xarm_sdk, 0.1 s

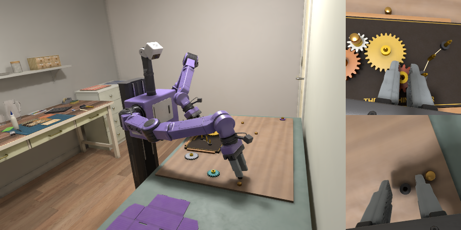R 742 -305 844, 34 -1 -94, -5 -100 -1, 38. L 421 -14 877, 64 -1 -77, -1 -100 0, 17. Base. Camera 1012 -1064 1356, -58 76 -31, 81 57 -11
right.set_servo_cartesian([741.5, -305.1, 844.3, -179.7, -20.0, -3.0])
right.set_gripper_position(341)
left.set_servo_cartesian([420.6, -13.9, 877.2, 180.0, -40.0, -0.6])
left.set_gripper_position(149)
base.move(0.0, 0.0, 0.0)

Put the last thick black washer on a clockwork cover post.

right.set_servo_cartesian([741.7, -305.2, 838.0, -179.7, -20.0, -3.0])
left.set_servo_cartesian([420.9, -14.0, 871.1, 180.1, -40.0, -0.7])
left.set_gripper_position(0)
